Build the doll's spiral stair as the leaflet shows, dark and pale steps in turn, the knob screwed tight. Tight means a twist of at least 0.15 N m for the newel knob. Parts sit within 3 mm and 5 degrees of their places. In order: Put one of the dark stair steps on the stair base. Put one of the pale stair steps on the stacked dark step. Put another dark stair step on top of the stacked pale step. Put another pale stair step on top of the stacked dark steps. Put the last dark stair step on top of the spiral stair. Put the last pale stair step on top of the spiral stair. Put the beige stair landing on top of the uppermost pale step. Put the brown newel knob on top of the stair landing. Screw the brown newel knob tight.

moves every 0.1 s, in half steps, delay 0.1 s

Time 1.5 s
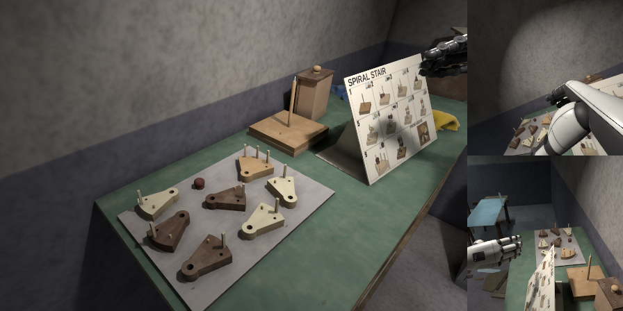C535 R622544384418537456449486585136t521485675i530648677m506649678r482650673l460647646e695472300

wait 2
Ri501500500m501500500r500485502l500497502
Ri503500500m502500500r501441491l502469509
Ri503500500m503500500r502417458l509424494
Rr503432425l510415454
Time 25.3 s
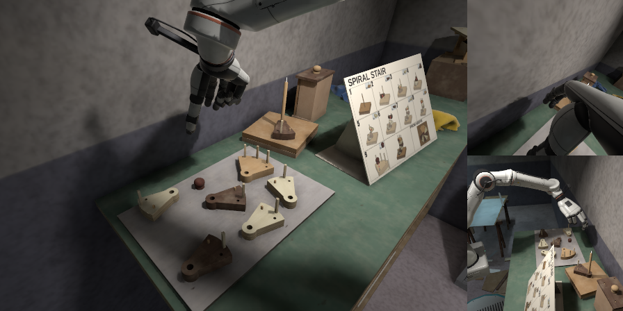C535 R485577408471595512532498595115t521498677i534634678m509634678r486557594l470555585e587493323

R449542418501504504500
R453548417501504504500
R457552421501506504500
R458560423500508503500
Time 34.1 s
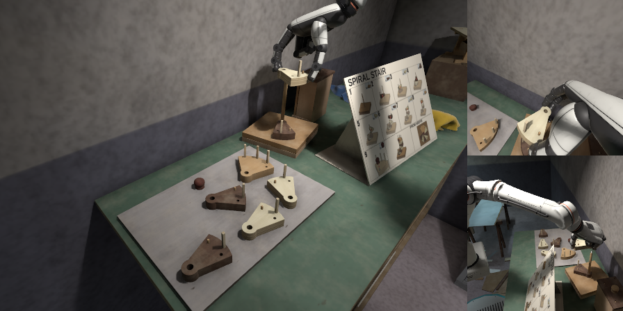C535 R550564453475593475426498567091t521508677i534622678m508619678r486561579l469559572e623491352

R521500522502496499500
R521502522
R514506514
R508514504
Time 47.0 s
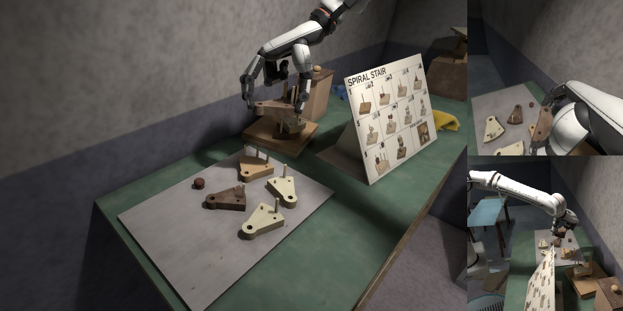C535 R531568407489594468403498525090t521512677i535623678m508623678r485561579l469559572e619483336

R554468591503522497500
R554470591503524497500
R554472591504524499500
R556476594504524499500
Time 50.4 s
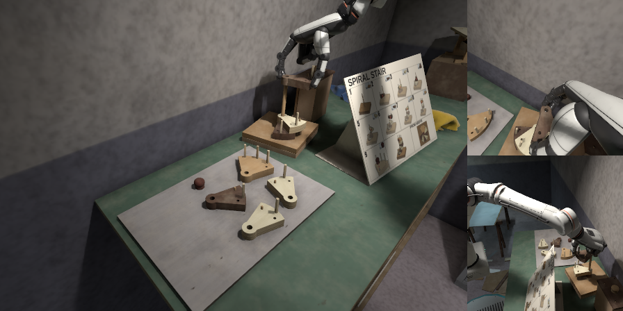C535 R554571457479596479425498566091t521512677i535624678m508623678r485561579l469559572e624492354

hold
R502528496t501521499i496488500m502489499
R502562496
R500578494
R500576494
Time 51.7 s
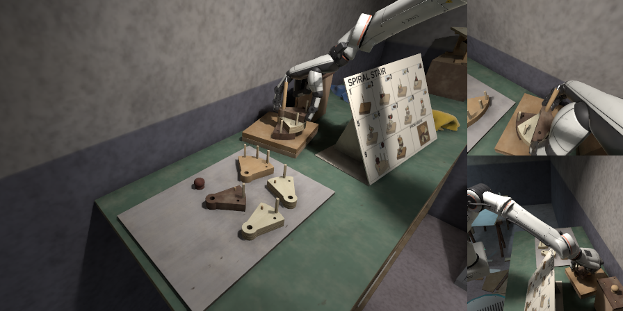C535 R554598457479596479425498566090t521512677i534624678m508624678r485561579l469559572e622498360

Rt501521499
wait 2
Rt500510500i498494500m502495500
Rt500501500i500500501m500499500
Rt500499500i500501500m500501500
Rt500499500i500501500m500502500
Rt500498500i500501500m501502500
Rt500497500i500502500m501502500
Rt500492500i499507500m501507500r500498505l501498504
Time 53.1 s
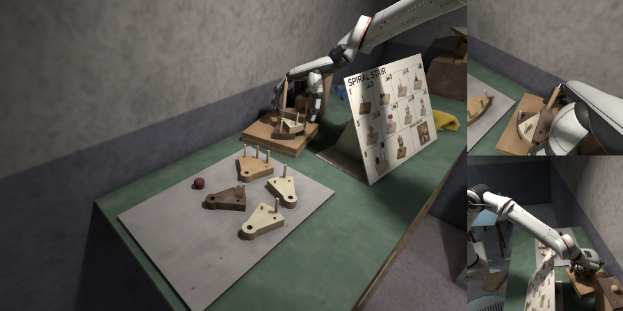C535 R554599456479595479425498566111t521502677i534635678m509633678r486558585l469557577e622499360

R500464497m500498500r500501505l501500502
R497440497502508499500i500499500r500500503l501500502
R490424495502522499500i500497500r500500503l501500502
R481418490502534499500i500496500l500500502
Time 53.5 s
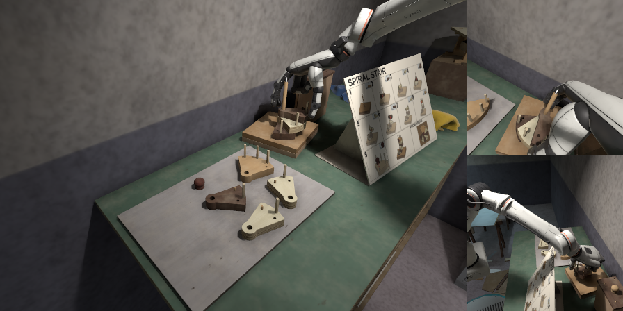C535 R554595456479596479425498567110t521502677i533636678m509631678r486557591l469556582e622496358

R471420485502538499500i500496500
R468432480502538499500t500497500i500501501m500503500l501499501
R465442474502536499500
R464452467500534500500
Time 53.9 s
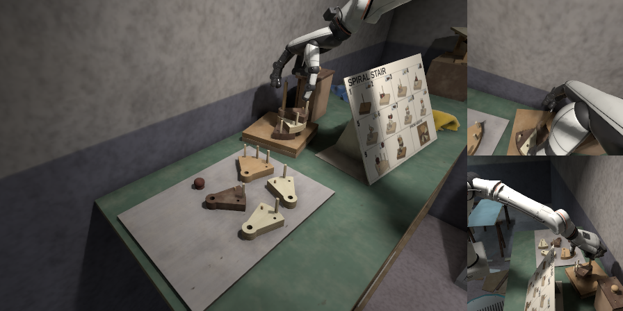C535 R549578455475596485445498583108t521502677i533632678m509631678r486557594l469556584e622487345

R465464462500534500500
R467476458500532500500
R468484453500530500500
R471490451500528500500
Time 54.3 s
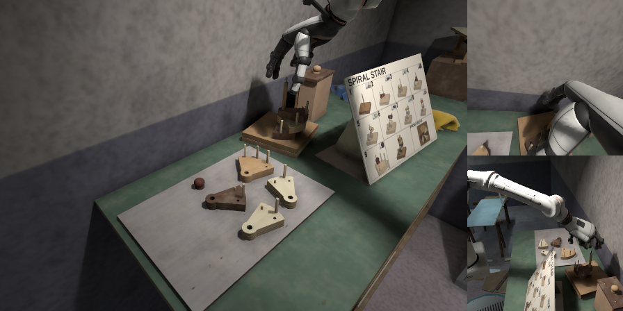C535 R540569447470595493471498596114t521499677i533634679m509634678r486557594l470555584e621481334

R473496447500526500500
R473502444500526500500
R475508440500528500500
R476512434500528503500
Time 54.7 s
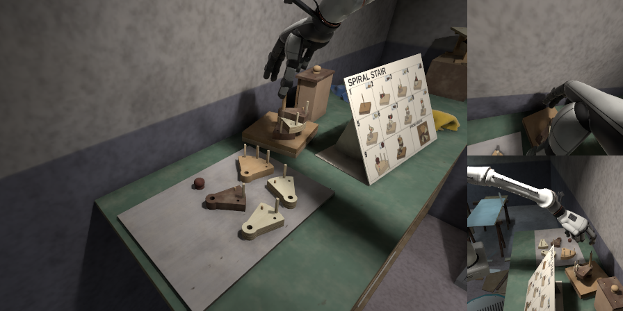C535 R534568437468595499492498600114t521499677i533634679m509634678r486557594l470555584e620478325

R476518429500530503500
R477522420498532501500
R476530410498534501500
R478534403501536502500
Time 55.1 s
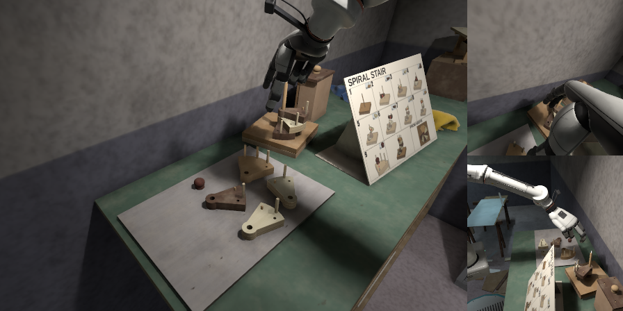C535 R529571422466594507516498599114t521499677i533634679m509634678r486557594l470555584e620476317

R481540398501536502500
R483544396500536503500
R484548398500536503500
R487550398498536501500
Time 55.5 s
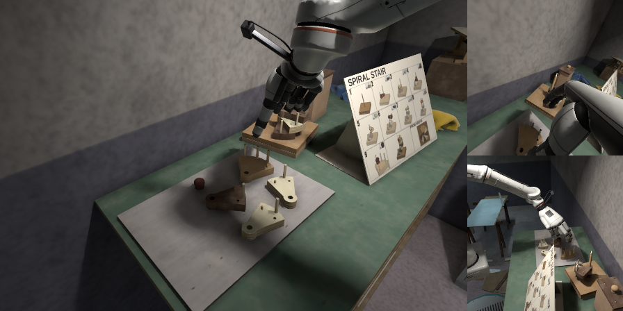C535 R524579402467592518542497591114t521499677i533634679m509634678r486557594l470555584e616476312

R490552398498534501500
R491554397498534501500
R494554400500534503500
R494556403500534503500
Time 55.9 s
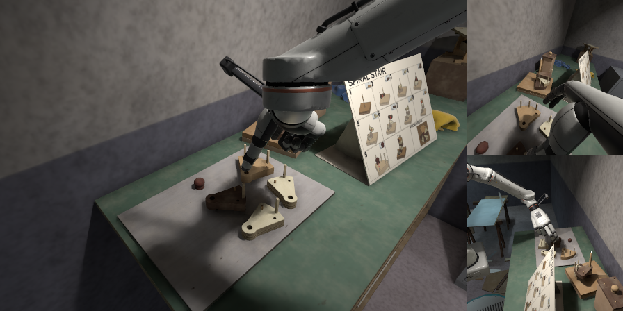C535 R522588383470591527563498578114t521499677i533634679m509634678r486557594l470555584e606479309

R495560402501536502500
R495562410501534502500
R493558430501530502500
R495546454500524503500
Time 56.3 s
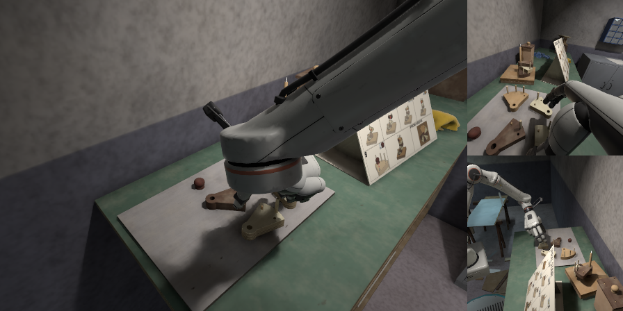C535 R520602360477589539583497556114t521499677i533634679m509634678r486557594l470555584e592486304

R499526477498512501500
hold
R503500500
R503500500
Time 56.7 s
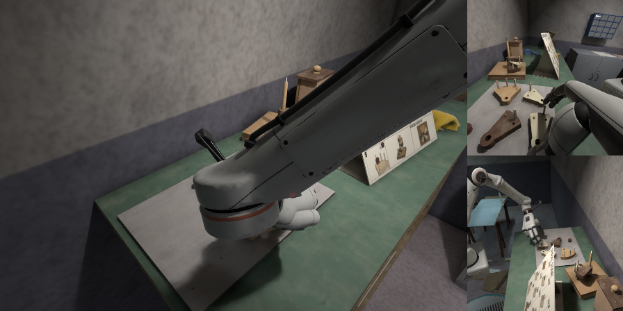C535 R519608354480589542589498546114t521499677i533634679m509634678r486557594l470555584e585490303

hold
hold
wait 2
R504500505
hold
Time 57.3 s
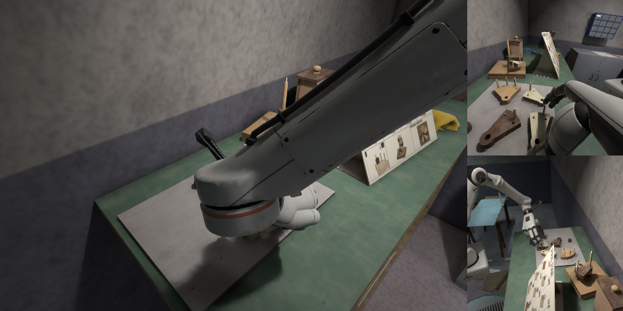C535 R519608354480589541589498547114t521499677i533634679m509634678r486557594l470555584e586490303

hold
hold
R506522500
R506544500500502503500
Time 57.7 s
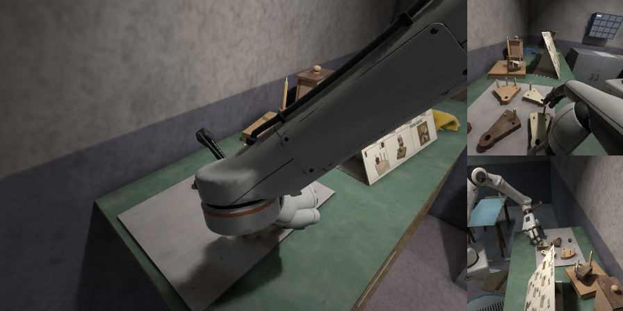C535 R519608355480589541588498547114t521499677i533634679m509634678r486557594l470555584e586490303

R504548502
R503536500
R504518499
R504504499
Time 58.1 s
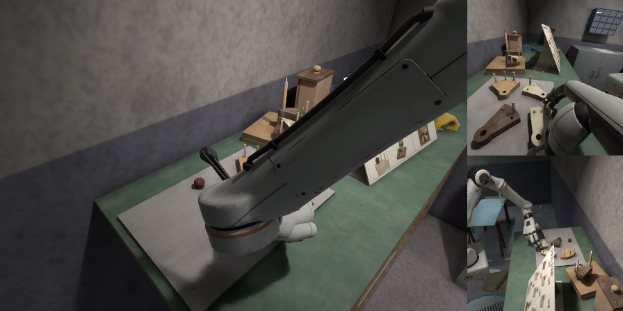C535 R519618355480589542589499546114t521499677i533634679m509634678r486557594l470555584e581494304

hold
Rt500503500i500499500m500497500
Rt500508500i500494500m500492500
Rt500512500i500490500m500488500
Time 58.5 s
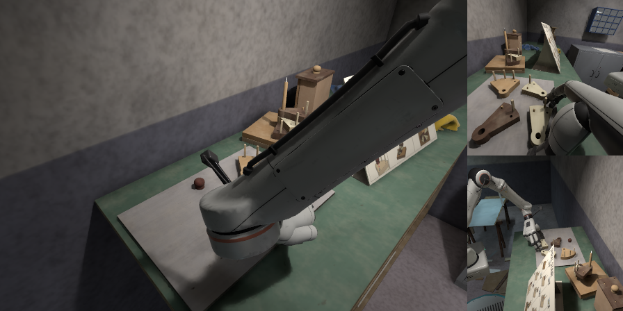C535 R520618355480589541589499546111t521501677i533633679m509632678r486557594l470555584e581494304

Rt500510500i500490500m500490500
Rt500499500i500492500m500499500
Rt501514500i500497500m500493499r500500498l500501499
Rt502532498i499491500m500486498r500500496l500500496
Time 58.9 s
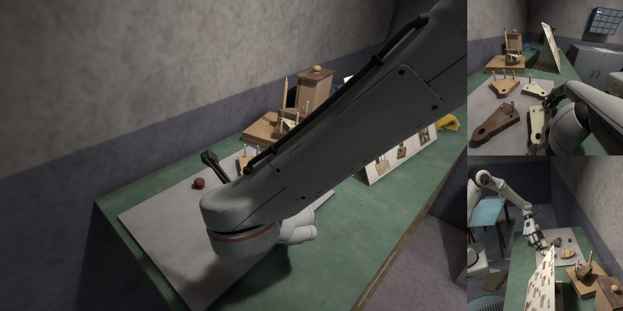C535 R520618355480589541589499546097t521506677i533624678m509624678r486557594l470555584e581494304

Rt503546494i499484500m500480497r500500496l501501496
Rm500479497r500500496l501501496
Rt502543494i499480499m500476496r500500496l501501496
Rt501540495m500477496r500500496
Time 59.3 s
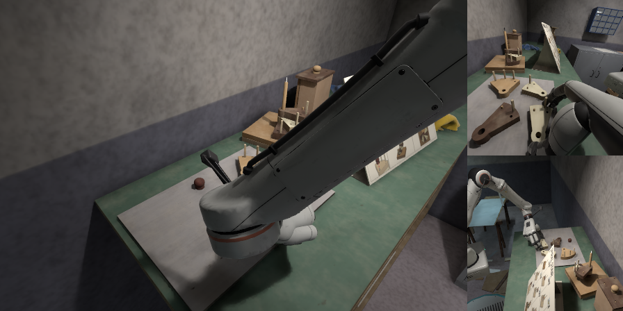C535 R520618355480589541589499546092t522511677i534625678m509625678r486557589l470557579e581494304

Rt501537495i499482499m500478496r500501496l500501497
R501492502t501535496i499484499m499480497r500501496l500501497
R501466502t501532497i499486500m499482498r500501496l500501497
R503434500t501530497i499487500r499501496l500501497
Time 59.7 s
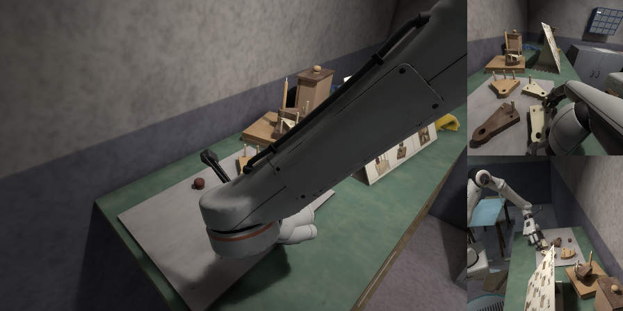C535 R519617355480589541589499546093t521510677i534624678m509624678r486558583l470558575e581494304

R503410500500500500500t501528498i499488500m500484498
R503406500r499502498l500501499
R501438502l500501499
R501476502t501529498m500483498r500502499
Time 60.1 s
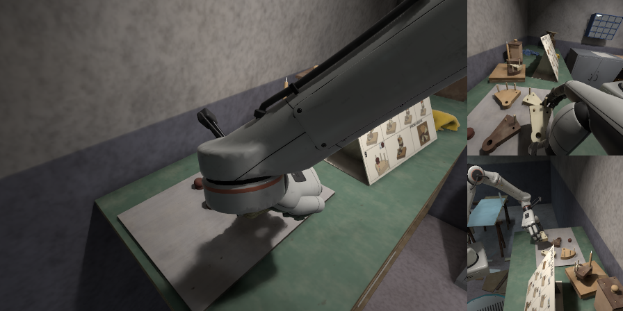C535 R520601354480589541589499546093t521510677i534624678m509624678r486559580l469559573e590487303

Rt501531497i499487500m500482498r500502499
Ri499486500
Rt501532497
Rt501531497
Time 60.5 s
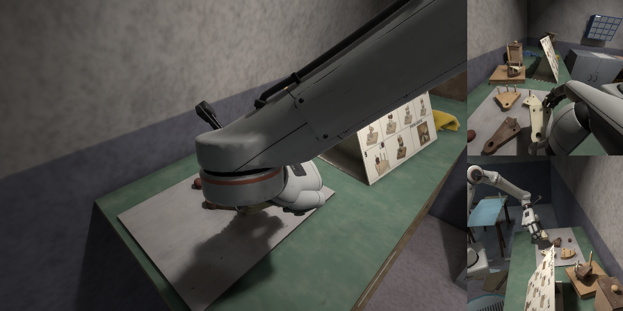C535 R520598355480589541589499546093t521510677i534624678m509624678r486561579l469560572e591486303

R504494507
R512474539500508500500
R522452573501514502500
R528442589501516502500
R529442593502516499500
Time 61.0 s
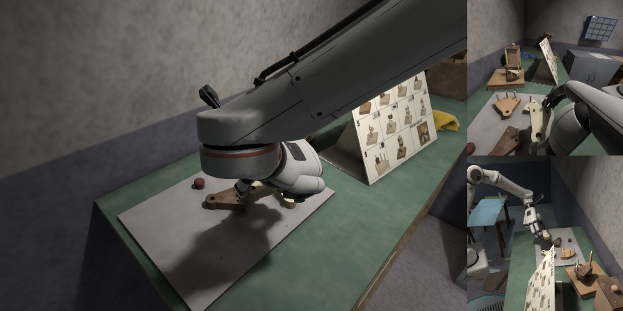C535 R521595360481589542591499542093t521510677i534624678m509624678r486561579l469560572e593485306

R529446596502514499500
R529450596502512499500
R532450596503514500500
R532452596503514500500
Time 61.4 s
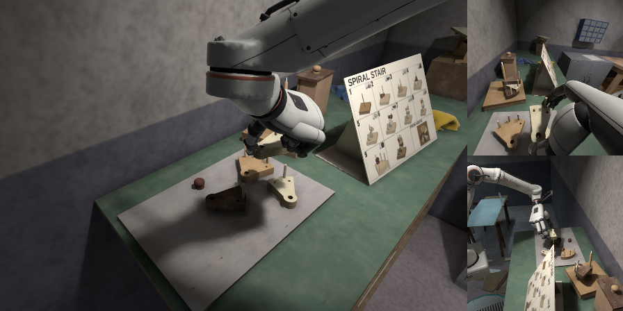C535 R528582383486589543595499532093t521510677i534624678m509624678r486561579l469560572e596484313

R532452596503514500500
R533456595502514499500
R535458596502514499500
R536460598503514500500
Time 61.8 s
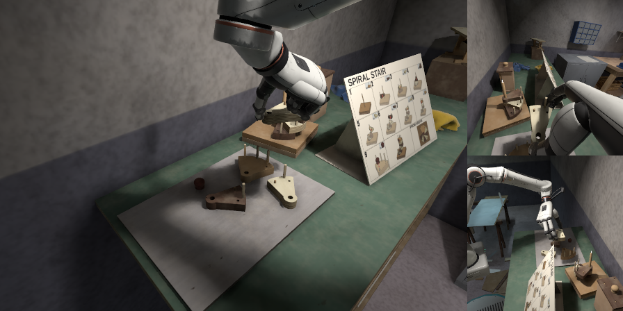C535 R535572404491589544598499522093t521510677i534624678m509624678r486561579l469560572e597485320

R539462598503514500500
R539464598503512500500
R539470598503514500500t502531497i498487500
R540474597503514500500
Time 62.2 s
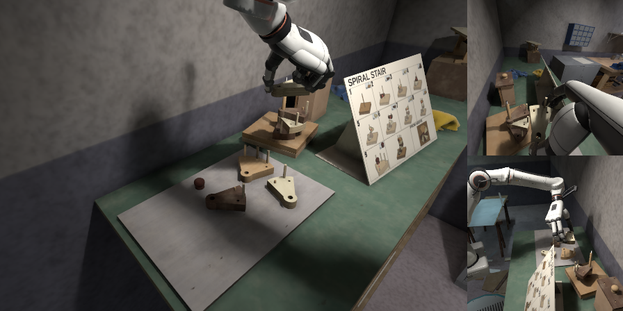C535 R542565423495589545599499513093t521510677i534624678m509624678r486561579l469560572e596489330

R543482600503514500500
R542490596503514500500
R535508581502510499500
R526520559502506499500
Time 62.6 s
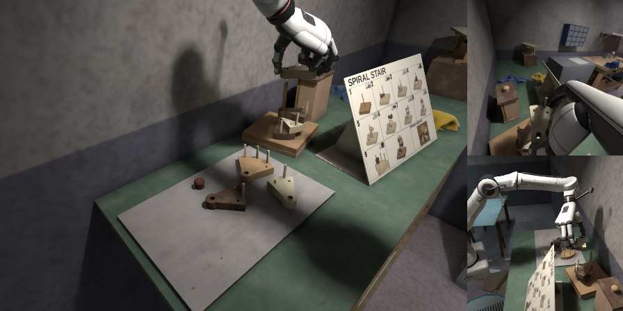C535 R552560447501589545600499501093t522510677i533624678m509624678r486561579l469560572e593498343

R515516530
R505504509
hold
hold
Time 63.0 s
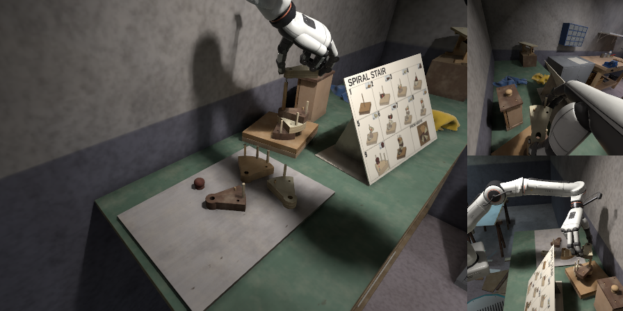C535 R556564456503589545600498498093t522510677i533624678m509624678r486561579l469560572e592504349

hold
hold
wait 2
R500498494
hold
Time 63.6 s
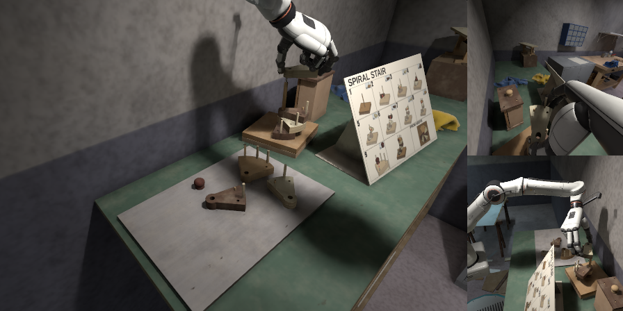C535 R555563456503589545600498498093t522510677i533624678m509624678r486561579l469560572e592503348

hold
hold
R502502514
R501504528500498503500
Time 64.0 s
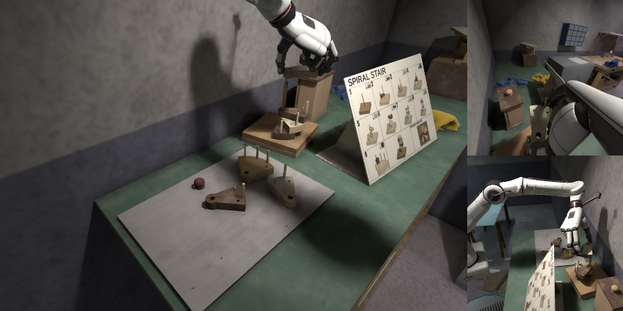C535 R555563455503589545600498498093t522510677i533624678m509624678r486561579l469560572e592503348

R501508526
R502510514
R501514504
R501520502
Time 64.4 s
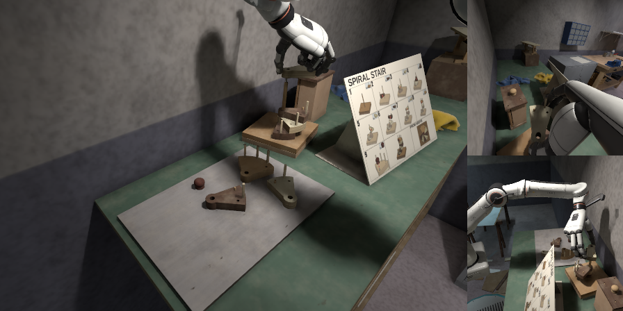C535 R555565460501589545600499499093t522510677i533624678m509624678r486561579l469560572e591507351

R502524499
R502522499
R500512497
hold
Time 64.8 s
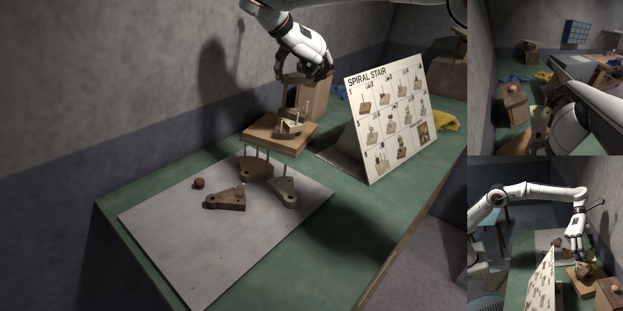C535 R555570461501589545600499499093t522510677i533624678m509624678r486561579l469560572e591508352

hold
hold
R503532497
R503566497
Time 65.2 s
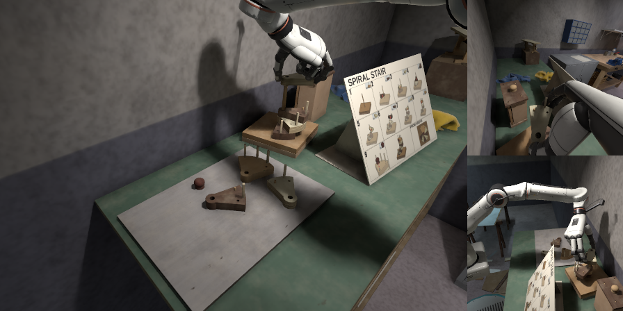C535 R555572461501589545600499499093t522510677i533625678m509624678r486561579l469560572e591508352

R502584499
R500574497
R502554496
R502532499
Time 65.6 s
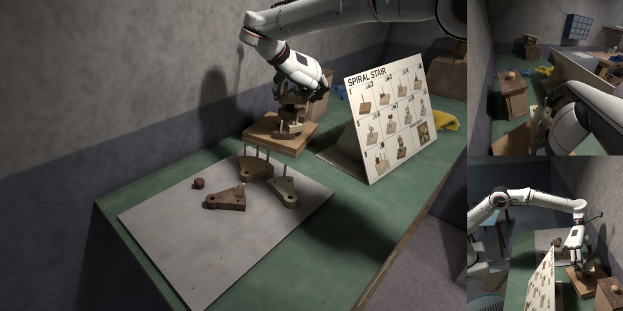C535 R555589461501589545600499499093t522510677i533625678m509624678r486561579l469560572e589510353

R503518497
R502516496
R500508497
hold
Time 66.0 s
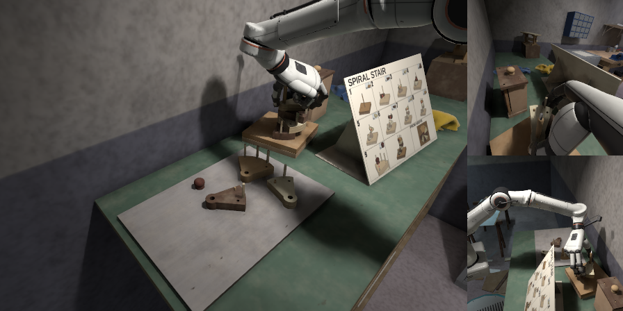C535 R555593461501589545600499499093t523510677i533625678m509624678r486561579l469560572e589512354

hold
Rt500524498i499489500m500486498
Rt500508500i500496500m500495500
Rt500499500i500501500m500501500
Rt500499500i500501500m500501500
Rt500499500i500502500m500502500
R502500499t500498500i500502500m500502500
Rt499493500i499506500m500505500r500499502l500499502
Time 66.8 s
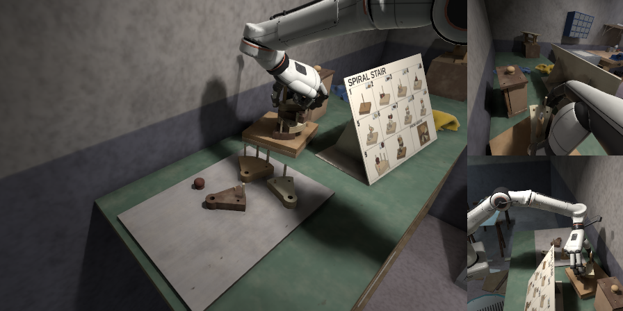C535 R555593461501589545600499499098t523508677i534627678m509627678r486561579l469560572e589512354

Rt499493500i500506500m500506500
Ri500503500m500503500r500497508l501497507
Ri500499500r500498506l502496506
R502494499l501498507
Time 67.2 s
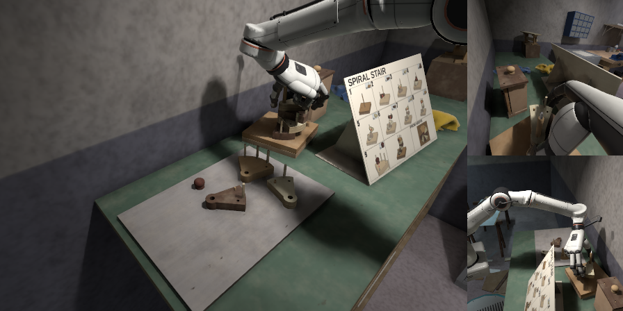C535 R555594461501589545600499499110t522501677i534633678m509632678r486559583l469558575e589512354

R502476499r500500503l501499505
R499454493t500498500i500502500m500502500r500500503l500501504
R493444461500504500500r500500503l501500503
R482448426500508500500i500502500r500500503
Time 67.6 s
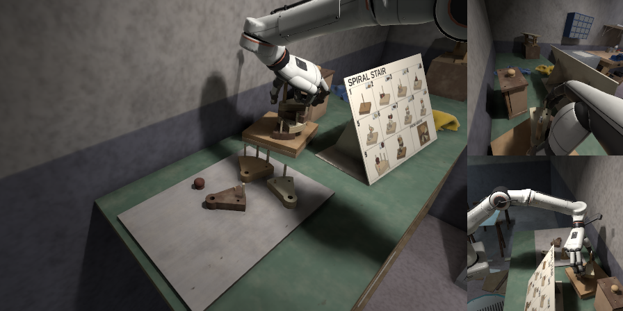C535 R555589460501589545600499499111t522500677i534632678m509632678r486558589l469555583e589510353

R463466410502506499500r500500503
R449488409502504499500
R441508411r500499502
R436516412
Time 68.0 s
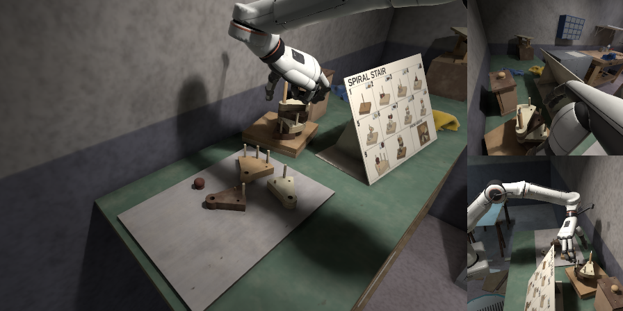C535 R549581446502589546600500495114t522499677i534634678m509634678r486558592l470555585e588504344

R436520412
R438522414
R439526416497498500500
R439528416
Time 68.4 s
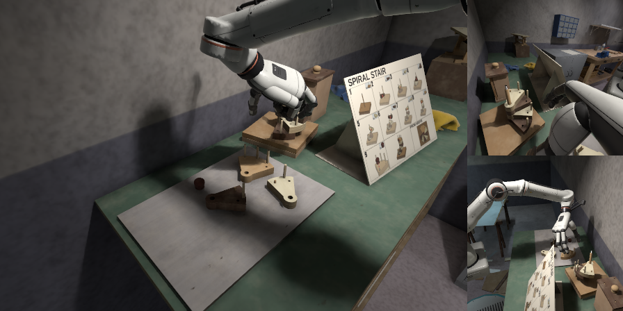C535 R534585425503589546600499495114t522499677i534634678m509634678r486557594l470555585e582505338

R440528417
R442528416
R443530414
R443528414500500500500
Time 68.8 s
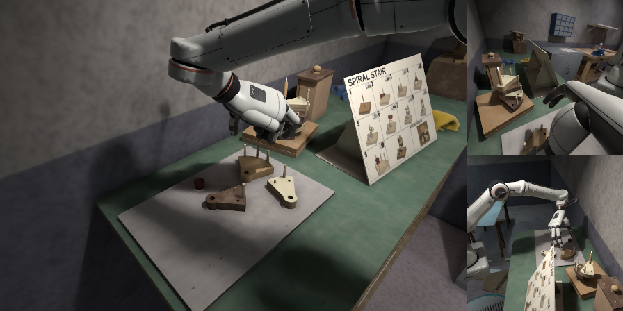C535 R520592407503589546600499495114t522499677i534634678m509634678r486557594l470555585e574509331

R446528415
R446532415498500501500
R449534418498502501500
R451538418
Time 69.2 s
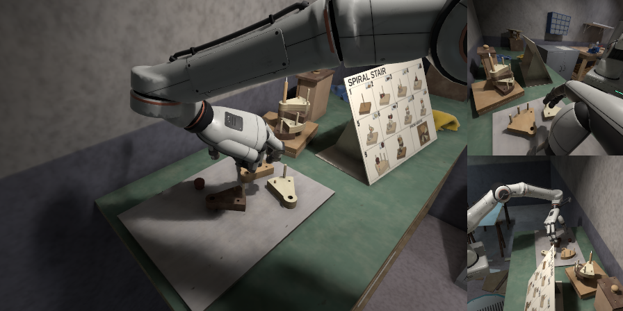C535 R508598389504589546600498495114t522499677i534634678m509634678r486557594l470555585e566516324

R459542433498502501500
R471540454498504501500
R485526479
R495508494
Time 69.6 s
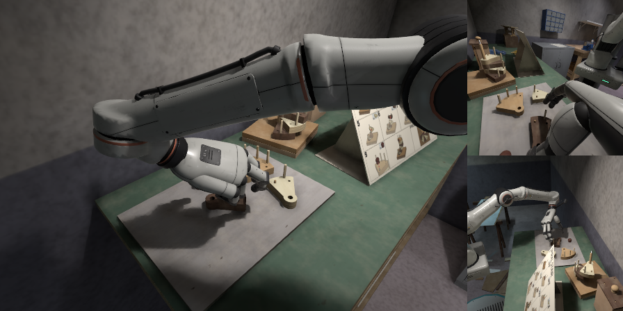C535 R499607374506589545600498492114t522499677i534634678m509634678r486557594l470555585e559527319

hold
R504498502
hold
hold
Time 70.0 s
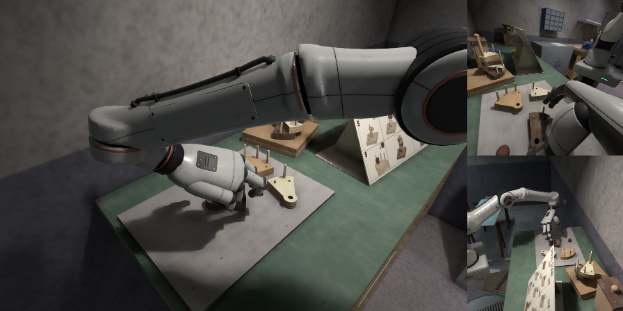C535 R498608373505589545600498492114t522499677i534634678m509634678r486557594l470555585e559528319

hold
hold
R504498502
R504498505
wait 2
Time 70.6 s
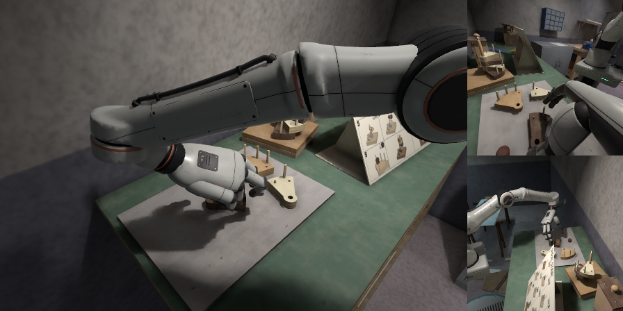C535 R498608373505589545600498492114t522499677i534634678m509634678r486557594l470555585e559527319

hold
R504522499501500502500
R506546500
R503548500
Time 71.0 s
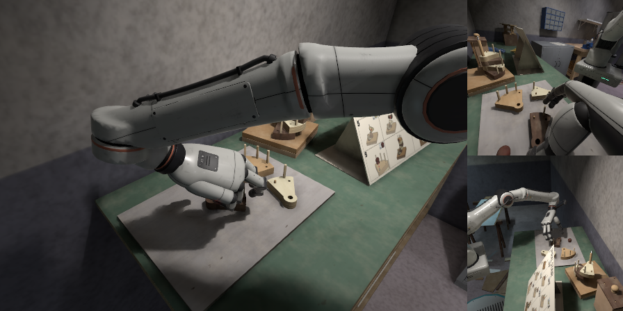C535 R498609373505589545600499492114t522498677i534634678m509634678r486557594l470555585e559528319

R503534500
R503516500
R503504500
hold
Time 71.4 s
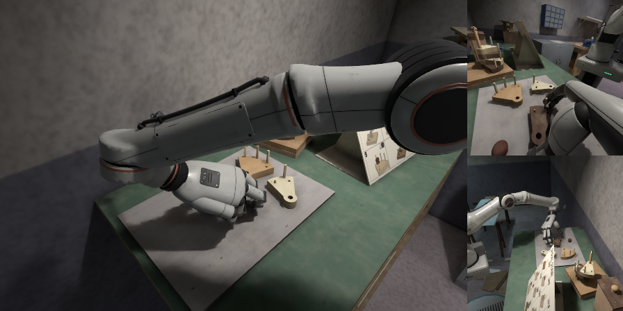C535 R499618373505589546600499492114t522499677i534634678m509634678r486557594l470555585e557531319

Rt500503500i500498500m500497500
Rt500509500i500493500m500492500
Rt500512500i500489500m500488500
Rt499511500i500489500m500490500
Rt500508500i500498500m500497499r500500498l500500499
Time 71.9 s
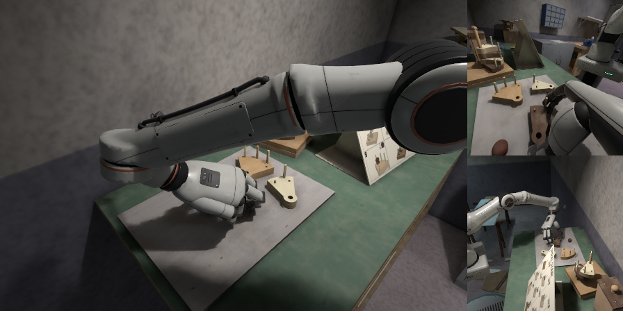C535 R498618373505589545600499492098t522507677i533627678m509626678r486557594l470555585e557531319

Rt501524499i499492500m500491498r500500496l500500497
Rt502540496i499484500m499483497r500500496l501500496
Rt502541495i499481500m499480497r500500496l501501496
Rt503542494i499477499m499476497r500500496l501501496
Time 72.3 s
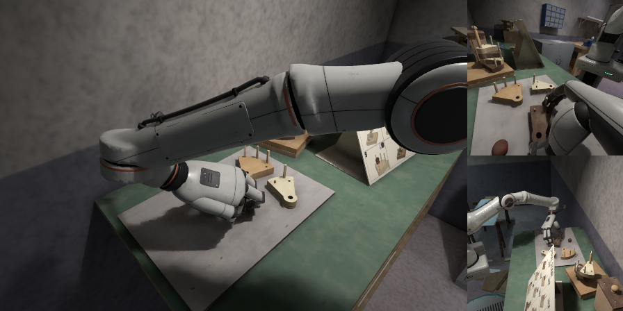C535 R498618373505589545600499492093t521511677i534625678m509625678r486557590l470555581e557531319

Rt503540495i499479499m500477497r500500496l501501496
Rt502538495i498480499m500478497r500501496
Rt502536496i498482499m500480497r500501496l500501497
R503494500t502533496i499483499m500482497r500501496l500501497
